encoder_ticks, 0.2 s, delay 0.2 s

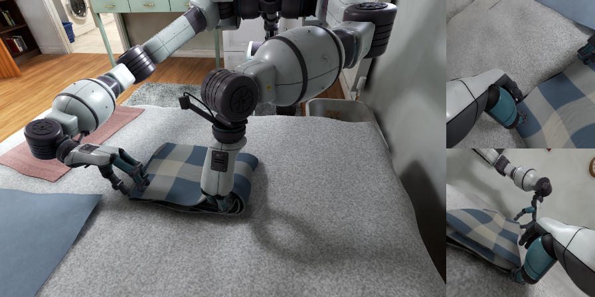R joints 109 37 -53 42 131 -83 -93, 964 -297 47, 11 52 -85, 6 85 53, 66, tips 22 14 153, 30 101 154, 6 102 155. L joints 135 11 -94 56 86 -80 43, 958 -38 84, -46 2 -89, -89 4 46, 25, tips 21 -35 153, 30 -81 155, 6 -81 154. Torso joints 125. Camera 1357 73 544, -75 -20 -63, -22 97 -5
3290,2466,1442,2526,3533,1101,990,66,22,14,153,30,101,154,6,102,155,3580,2174,981,2685,3024,1139,2536,25,21,-35,153,30,-81,155,6,-81,154,125

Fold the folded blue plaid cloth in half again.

3290,2466,1442,2527,3533,1101,990,67,22,14,153,30,100,154,6,102,155,3581,2155,986,2639,3020,1140,2509,33,21,-30,153,30,-86,155,6,-86,154,125
